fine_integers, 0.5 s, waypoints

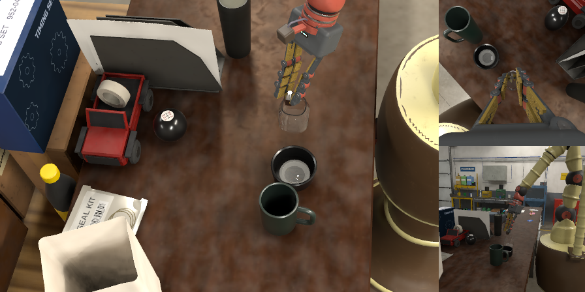R 396 84 125, 24 28 -93, 76 -65 0, 20. Camera 341 805 1149, 15 -49 -86, -98 -15 -9
39612,8430,12471,-26684,-12304,-5111,2024

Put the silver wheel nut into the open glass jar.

38631,8130,10200,-26683,-12301,-5103,1058
